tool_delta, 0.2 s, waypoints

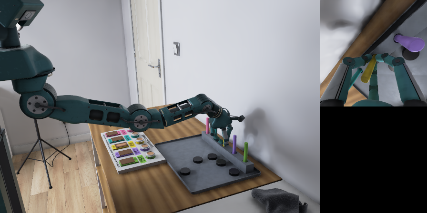R 255 554 1100, 21 97 14, -80 26 -54, 9, tips 0 -13 152, 12 7 151, -10 6 152. Base. Camera 618, -2 32 95, 100 6 0

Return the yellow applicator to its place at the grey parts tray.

R500500502500500499498t500499500i501500500m499500500 B501500500
